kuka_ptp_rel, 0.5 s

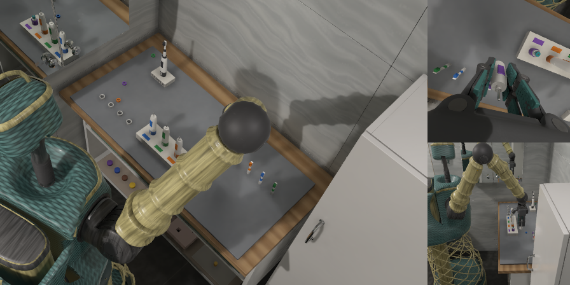R joints 161 23 0 129 142 37 37, 555 -320 188, 1 -1 -100, 21 98 -1, 24. Torso joints 576. Base. Camera -406 -568 1688, 54 17 -82, 47 -88 13

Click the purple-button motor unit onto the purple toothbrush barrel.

PTP_REL {A1 -4.84, A2 -6.40, A3 10.08, A4 4.42, A5 -2.23, A6 -5.85, A7 17.66}
GRIP(0.0)
